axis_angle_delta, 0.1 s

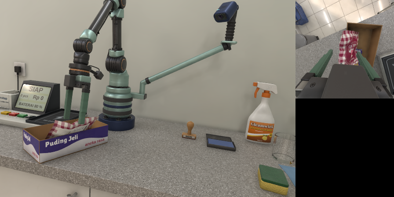R 334 -17 122, 18 -1 -98, -45 -89 -7, 80. Camera 901 355 326, -96 -22 -19, -24 97 8

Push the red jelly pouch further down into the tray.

position: -0.1 0.1 -2.1; rotation: 0.21 -0.94 -0.27 0.2
